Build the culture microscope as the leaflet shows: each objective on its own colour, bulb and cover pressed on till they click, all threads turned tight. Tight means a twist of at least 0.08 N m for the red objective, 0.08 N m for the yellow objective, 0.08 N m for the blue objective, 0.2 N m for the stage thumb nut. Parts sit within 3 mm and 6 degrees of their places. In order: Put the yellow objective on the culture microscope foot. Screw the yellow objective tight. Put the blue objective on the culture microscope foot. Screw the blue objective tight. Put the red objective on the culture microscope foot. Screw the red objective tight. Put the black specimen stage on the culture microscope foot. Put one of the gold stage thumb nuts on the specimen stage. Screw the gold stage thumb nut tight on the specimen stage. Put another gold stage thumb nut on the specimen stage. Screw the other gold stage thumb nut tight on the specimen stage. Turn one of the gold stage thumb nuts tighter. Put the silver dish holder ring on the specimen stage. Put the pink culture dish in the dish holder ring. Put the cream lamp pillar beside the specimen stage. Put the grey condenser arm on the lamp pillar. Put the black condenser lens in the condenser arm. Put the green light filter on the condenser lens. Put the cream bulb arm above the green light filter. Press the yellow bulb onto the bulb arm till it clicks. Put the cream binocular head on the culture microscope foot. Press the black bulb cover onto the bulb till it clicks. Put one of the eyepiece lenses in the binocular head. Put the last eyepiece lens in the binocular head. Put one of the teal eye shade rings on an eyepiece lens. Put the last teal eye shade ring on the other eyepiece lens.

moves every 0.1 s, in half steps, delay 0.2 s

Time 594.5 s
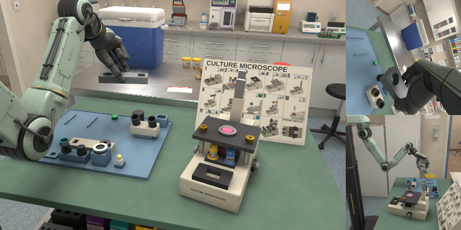C528 R460579467548588506490499599044t520522649i530585650m508584650r487552567e423585373

R599464482500470500500
R600468474500468500500
R599470470500466500500
R599474465500466500500
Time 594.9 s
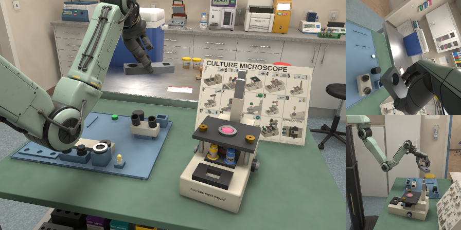C528 R481570464545588516467500595044t520522649i530585650m508584650r487552567e439579376

R600476463500466500500
R598478459500466500500
R596480456500466500500
R596482454500466500500
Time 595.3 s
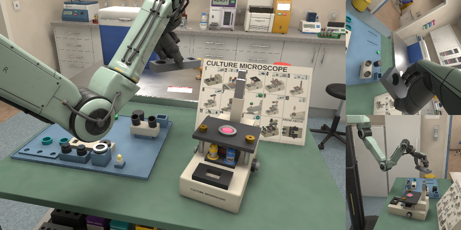C528 R503565458540588528444499583044t520522649i530584650m508584650r487552567e458571374

R595482452499466498500
R588484453499468498500
R583488456500470500500
R573490459500474500500
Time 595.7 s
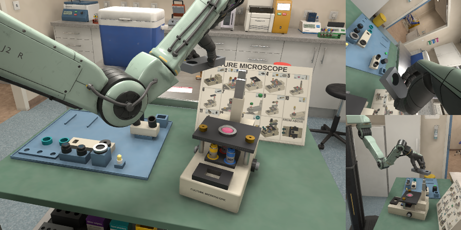C528 R524561448531587537424499565044t520522649i530584650m508584650r487552567e476558370

R563492465499476498500
R556496468499478498500
R543504475499484498500
R527514483499490498500
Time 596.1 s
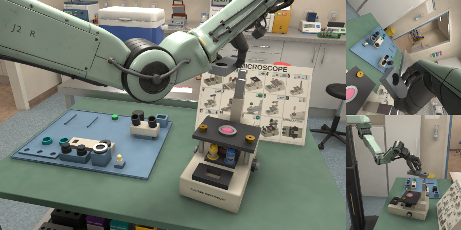C528 R540559439522587543412499547044t520522649i530584650m508584650r487552567e489543367

R511512492
hold
hold
Rt501533492
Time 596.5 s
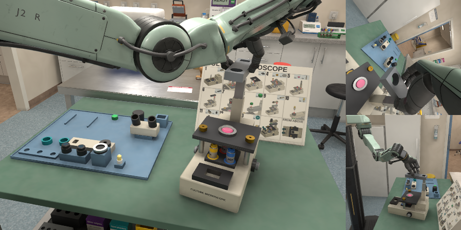C528 R547561436518588545408499539044t520522649i530584650m508584650r487552567e494534365

hold
hold
hold
R498500501500498500500
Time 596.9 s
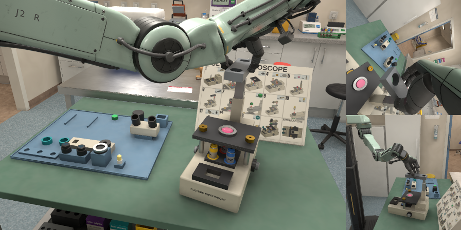C528 R547561436519588545408500539044t519522649i530584650m508584650r487552567e493535365

R499502503
R499506503502498499500
R499508503
R498510501
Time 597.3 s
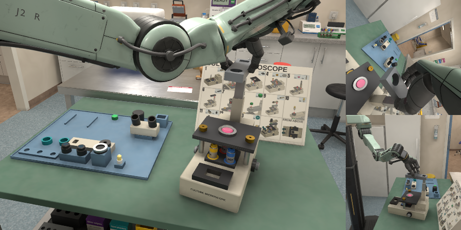C528 R547562436518588545408500538044t519522649i530584650m508584650r487552567e494534366

R499508498
R499510498
R499510498
R497510499
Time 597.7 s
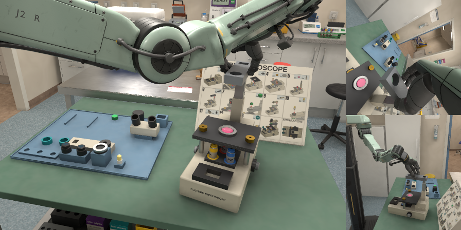C528 R547564436518587545407500538044t519522649i530584650m508584650r487552567e493535366

R500508500
R500508500
R499508498
R499508498
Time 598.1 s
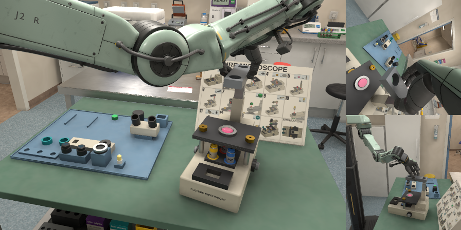C528 R547567436518587545407500538044t519522649i530584650m508584650r487552567e493536365

R500508500
R498508501
R497508499
R499508498
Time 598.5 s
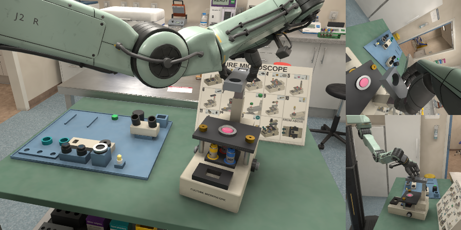C528 R547569436518587545407500538044t519522649i530584650m508584650r487552567e493537365

R499510498
R499510498
R500510500
R500508500
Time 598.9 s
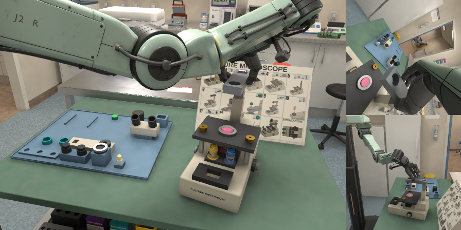C528 R547571436518587545407500538044t519522649i530584650m508584650r487552567e492538365

R497508499
R497510499
R500510500
R500508500
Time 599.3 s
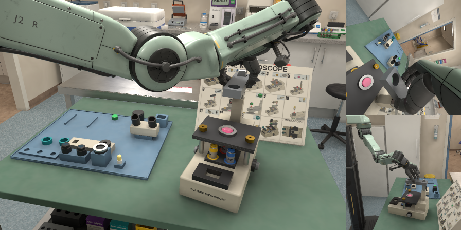C528 R547574436518587545407500538044t519522649i530584650m508584650r487552567e492539365

R499508498
R499508498
R499508498t503533492i499483496
R497508499
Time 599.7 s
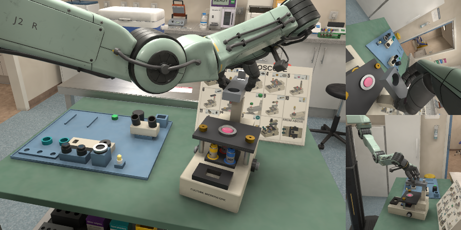C528 R547576436518587545407500538044t519522649i530584650m508584650r487552567e492540365

R497510499
R500510500
R500510500
R499508498
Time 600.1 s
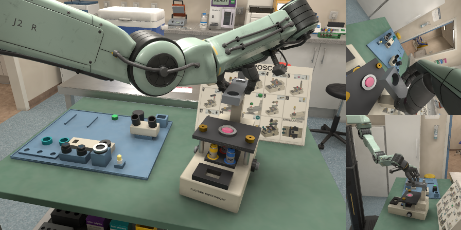C528 R547578436518587546407500538044t520521649i531584650m508584650r487552567e491541365

R499508498
R499510498
R499510498
R497510499
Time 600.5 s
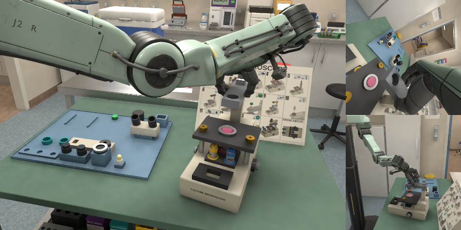C528 R547581436518587546407500538044t520522649i531584650m508584650r487552567e491541364

R500508500
R500508500
R499508498
R497510499
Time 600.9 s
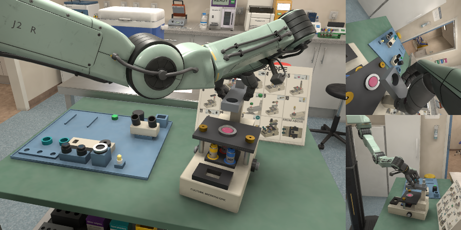C528 R547583436518587546407500538044t520522649i531584650m508584650r487552567e491542364

R499508498
R500506500
hold
hold
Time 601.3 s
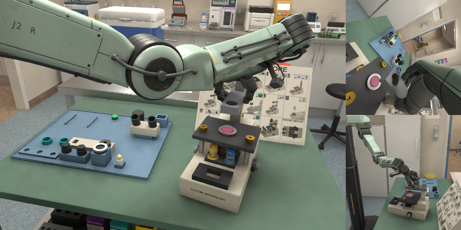C528 R547586436518587546407500538044t520522649i531584650m508584650r487552567e490542364

hold
R497500499t503527494i498486497m499487496
Rt501510499i499495499m500495499
R500500500t500499500i501500500m501500500
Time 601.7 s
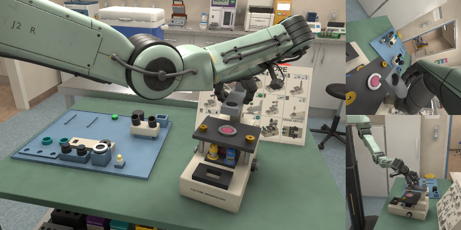C528 R547586436518587546407500538044t520521649i531584650m508584650r487552567e491542364

Ri500501500m500501500
Ri500501500
Rt499500500i500501500m500501500
Rt500498500i500502500m500503500
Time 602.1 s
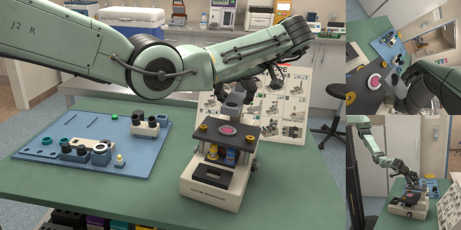C528 R547586436518587546407500538048t520519649i531586651m508586650r487552567e490542364

Rt500495500i500508500m500508500r500499503
Rt500494500i500509500m500509500r500499506
Rt500498500r500499506
Rt500501500r500499506
Rr500499505
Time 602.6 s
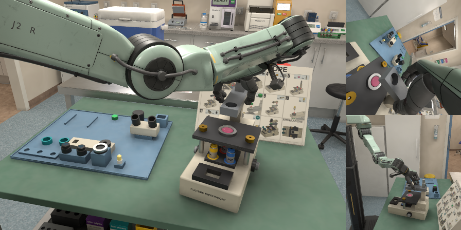C528 R547586436518587546407500538060t520515649i531593651m508593650r487551570e490542364

R500498500t500502500r500498505
R500488500
R497474499r500499502
R499470498
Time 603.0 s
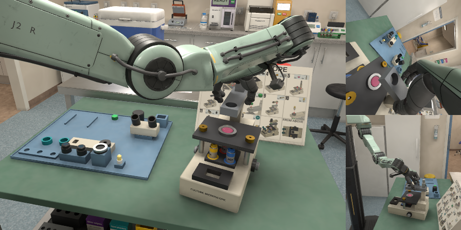C528 R547586436518587546407500538061t520516649i531596651m508596650r487549578e491542364

R500476500
R500484500
hold
hold
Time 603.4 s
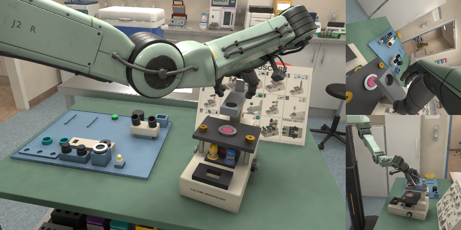C528 R547581436518587546407500538061t520516649i531596651m508596650r487548580e491541364

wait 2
Rm500499500
Rt500494501i498508501m499490497
Rt500484501i494518501m498472480
Rt500476500i493524499m499463458
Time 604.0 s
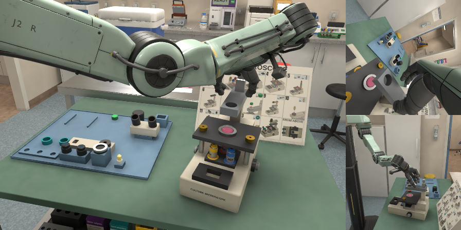C528 R547580436518587546407500538061t520516649i531596651m508595650r487548580e491541364

Rt500478498i492519497m501471454
Ri494510497m501486468
hold
Rm500498492
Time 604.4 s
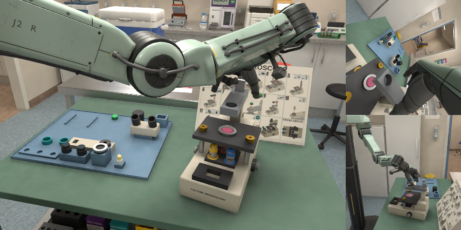C528 R547580436518587546407500538078t520492649i523621650m507556609r487548580e491541364

Rm500500494
R496492500498502501500t500507501i500497501
R487476500498504501500t500511501i500494501
R475470500496508502500t500512501i500491501
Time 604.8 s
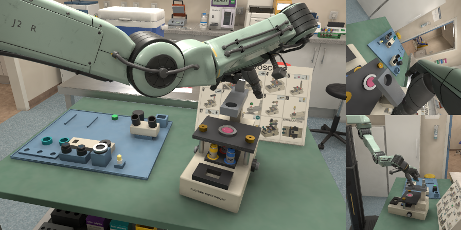C528 R547580436518587546407500538082t520487648i520625649m507552591r487548580e491541364

R458478497496516505500t500511500i500491500
R447488499496520505500t500510500i500495499
R438496499494522506500t500510500i500497498
R431504498493524508500t500511500i500496499
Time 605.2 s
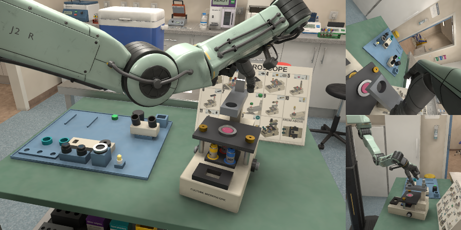C528 R542575436520589542410499544062t520501649i520612652m507552590r487548580e487548364

R427514498493526508500t500510500i500493500
R419520497491530509500t500503500i500490500
R412526497492532511500t500502500i500489500
R410530496492534511500t500501500i500499500
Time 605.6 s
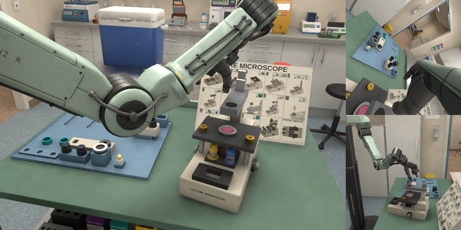C528 R527576435523591533420498560045t520515649i520606650m507552590r487548580e476563363

R410534496492534511500t500514498i500491499m501500497r500500498
R410536496493534513500t499500500i500498500m501500500r500500501
R410540496493534513500t500504500i500494500r500500501
R410542496493534513500t500495500i500501500r500500501
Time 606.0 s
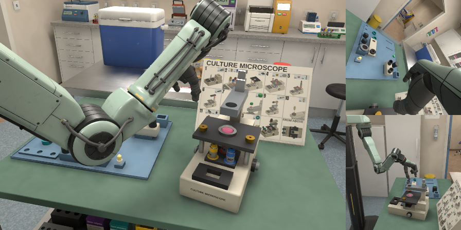C528 R508582434524595521439497579036t520519649i520597650m508552589r487548579e460577360

R410544496496534514500t500497500
R410546498496532514500
R411548495496532514500
R411550495496534514500
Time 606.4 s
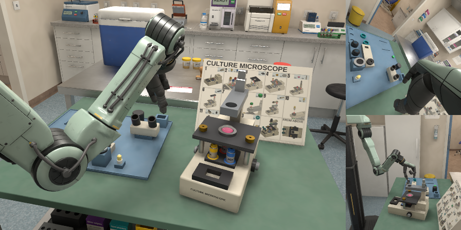C528 R488591432519598512462496592035t520519648i520594650m508552590r487548580e443588354

R411552495498534513500
R411554495498534513500
R411556495498534513500
R418554494498532513500
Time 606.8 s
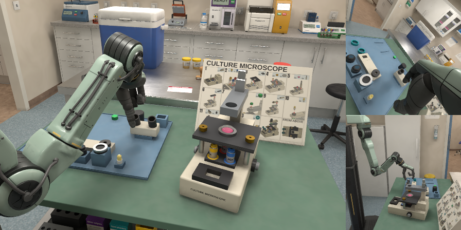C528 R468603431511599505487497599036t519518649i520594650m508552590r487548580e426596344

R425550495498528513500
R444538496498522510500
R463524499500514504500
R484512499501506502500
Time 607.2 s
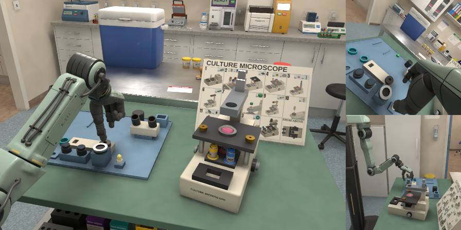C528 R449614430502600501512499599036t519518649i520594650m508552590r487548580e413599332

hold
R500502500
hold
hold
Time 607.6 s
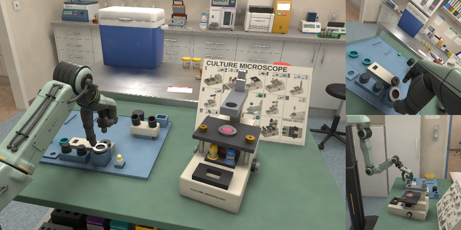C528 R444618429500600501519499598036t519518649i520594650m508552590r487548580e411599329

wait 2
R500512500498500501500
R500524500
R501528502
R500528500
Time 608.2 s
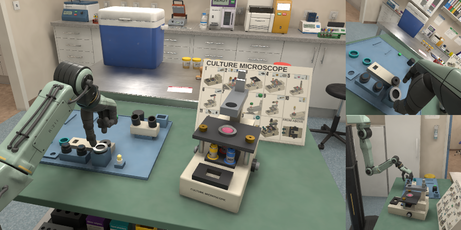C528 R444619429500600500519500598036t519518649i520594650m508552590r487548580e411599329

R500526500
R500524500t500502500i499499500
R500522500t500505500i499495500
R500516500t500505500i500495500
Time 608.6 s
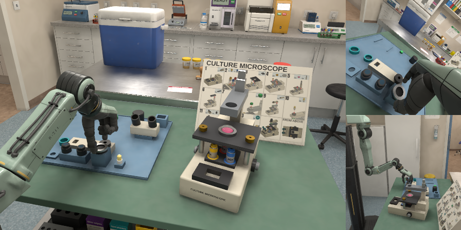C528 R444625429500600500519500598036t519518649i520594650m508552590r487548580e410599326

R500508500t500504500i500495500
Rt500504500i500495500
Ri500495500
Rt500504500i500495500
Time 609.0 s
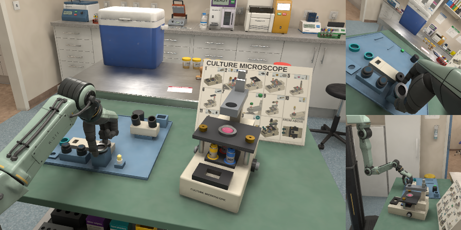C528 R444629430500600500519500598029t519523649i519589650m508552590r487548580e409599325

Rt500502500i500498500
Rt501508499i501493499m500500497r500500497
Rt501514497i502487497m500499496r500500496
Rt501515497i502486497m500500496
R500498500t501516497i502484497m500500496r500500496
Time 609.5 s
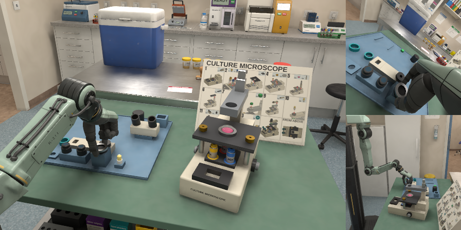C528 R444629430500600500519500598025t519525649i519586650m508552589r487548579e409599325

R500482500m500500496
R500464500m500500496r500500497
R500452500m500500496r500501497
R500446500t501511498i501489498m500500496r500501497
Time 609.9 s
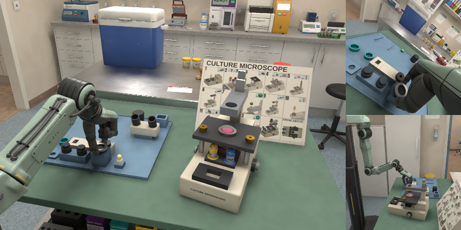C528 R444627430500600500519500598023t519526649i520585650m509552583r487548574e410599326

R504440500t501512498i501488498m500500497r500501497
R512436501498502501500t501514497i502486497m500501497r500501497
R534430500498508501500t501516497i502484497
R557424497500514500500m500502499r500501498
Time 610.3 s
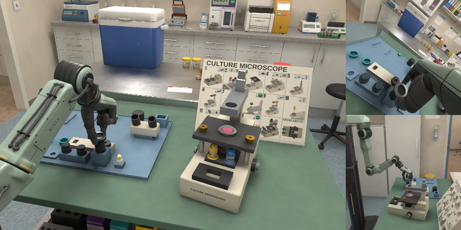C528 R444616429500600500519500598024t519526649i520585650m509552578r487549570e412599330

R577426496500516500500m500501499r500502499
R588434494500518500500t502515497i502485496
R593440496500520500500
R595444495500522500500
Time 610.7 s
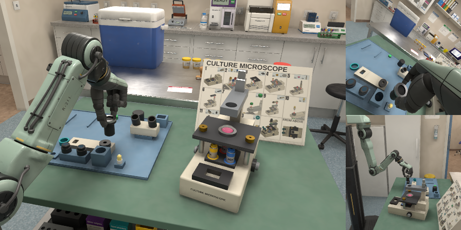C528 R456600429500600500527500596024t519526649i520585650m509554576r487551567e419597341

R596446494500522500500
R599450495501522497500
R599454495501522497500
R599456495502522499500
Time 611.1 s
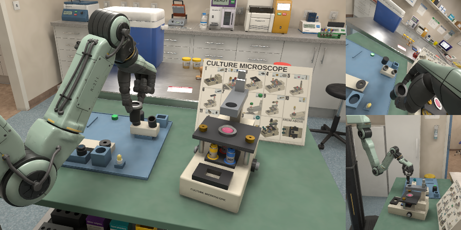C528 R476588428499600501542500591024t520526649i520585650m509554576r487552567e432593352

R601460494502522499500
R603462493501522497500
R604466495501522497500
R605468494501524497500
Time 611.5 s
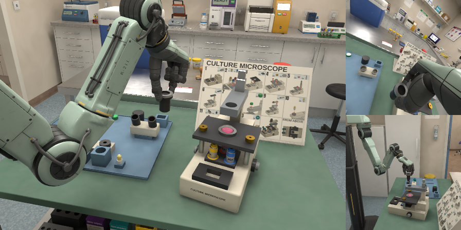C528 R499578427499600502557499582024t520526649i520585650m509554576r487552567e445586358

R605470494501524497500
R604474495501524497500
R599480495501522497500
R590486495501520497500
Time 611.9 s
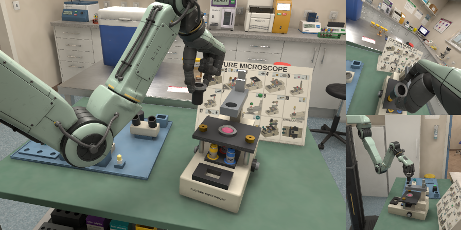C528 R522571425500600502570498571024t520526649i520585650m509554576r487552567e458577363

R564500498501514497500
R536512499501508497500
R513512500501504497500
hold
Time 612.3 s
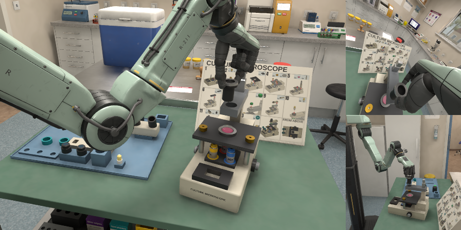C528 R541568424500600502580498561024t520526649i520585650m509554576r487552567e468569364

hold
hold
hold
hold
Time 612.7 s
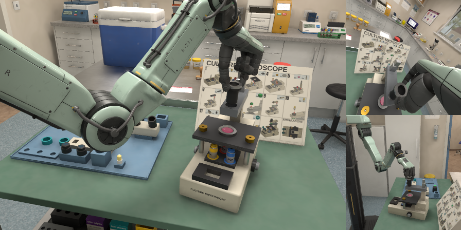C528 R543570424501600503581497559024t520526649i520585650m509554576r487552567e468570364

hold
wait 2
R500504500502500499500
R500508500
R500510500
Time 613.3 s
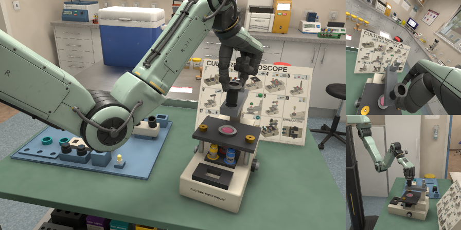C528 R543570424502600503581497559024t520526649i520585650m509554576r487552567e467570364

R500510500
R498510501
R498510501
R500510500
